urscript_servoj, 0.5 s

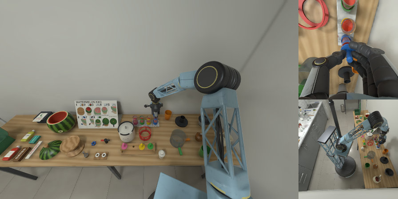R joints -16 45 30 98 -40 43 44, 650 418 167, 13 -2 -99, 91 39 11, 10, tips 0 -16 175, 30 9 176, 0 17 178, -30 9 176. Torso joints 573. Base. Head 22 41. Camera 18 235 932, 70 28 -66, 37 -93 0
servoj([-0.2819, 0.7874, 0.5200, 1.7033, -0.6899, 0.7506, 0.7687])
rq_move(239)
set_thumb([0.000, -0.016, 0.175])
set_index([0.030, 0.009, 0.176])
set_middle([0.000, 0.017, 0.178])
set_ring([-0.030, 0.009, 0.176])
set_torso([0.573])
set_base([0.000, 0.000, 0.0000])
set_head([0.3817, 0.7210])

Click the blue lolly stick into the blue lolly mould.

servoj([-0.2951, 0.8339, 0.5021, 1.7034, -0.7321, 0.7129, 0.8053])
rq_move(255)
set_thumb([0.000, -0.009, 0.172])
set_middle([0.000, 0.007, 0.175])
set_ring([-0.030, 0.010, 0.176])
set_base([0.000, 0.000, -0.0002])
